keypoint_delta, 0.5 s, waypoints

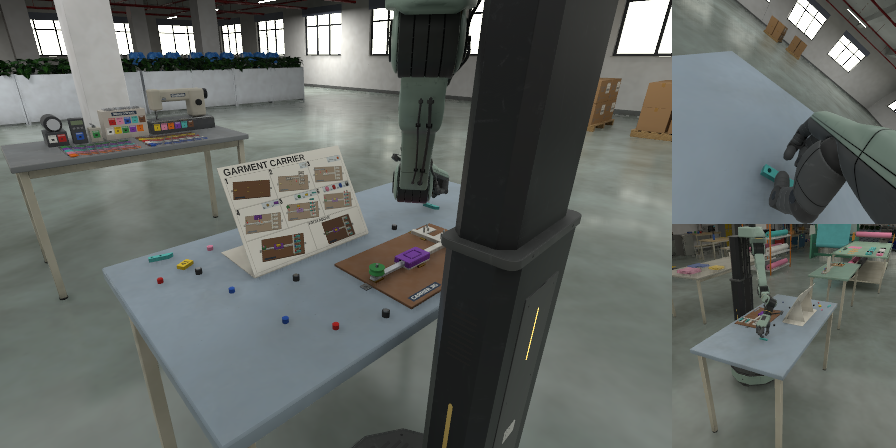R 358 508 1409, 5 100 4, 80 -7 60, 10, tips 22 36 129, 23 77 131, 8 52 89, -13 48 79. Base. Camera 1387, 0 40 92, 100 0 0

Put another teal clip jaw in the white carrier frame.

R500530499504500504497500499t500500500i500500500m500500500r500500500 B500500500
